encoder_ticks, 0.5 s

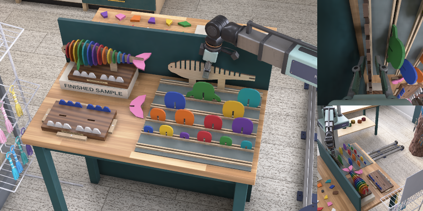R joints 24 90 77 74 3 -83 -24, 642 -245 92, 14 0 -99, 0 100 0, 26. Torso joints 654. Base. Camera 412 1236 1384, 20 -68 -70, -97 -25 -4
2317,3071,77,74,2086,1108,1777,26,654,0,0,2048

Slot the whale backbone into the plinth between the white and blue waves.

2317,3070,78,74,2087,1109,1776,2,654,0,0,2048
